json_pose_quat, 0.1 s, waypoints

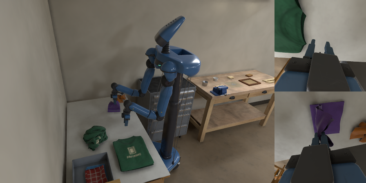R 466 -287 107, 0 0 -100, -4 -100 0, 10. L 417 125 127, 7 -2 -100, 1 -100 2, 35. Base. Camera 666 1447 1206, -23 -85 -48, -97 24 3
{"right": {"position": [0.466, -0.287, 0.107], "rotation": [0.000, -1.000, 0.018, 0.001], "gripper": 0.010}, "left": {"position": [0.417, 0.125, 0.127], "rotation": [0.011, 0.999, 0.003, 0.037], "gripper": 0.035}, "base": [0.000, 0.000, 0.000]}

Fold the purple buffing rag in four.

{"right": {"position": [0.466, -0.246, 0.110], "rotation": [-0.001, -1.000, -0.002, 0.001], "gripper": 0.008}, "left": {"position": [0.417, 0.124, 0.127], "rotation": [0.014, 0.999, 0.004, 0.036]}, "base": [0.000, 0.000, 0.001]}
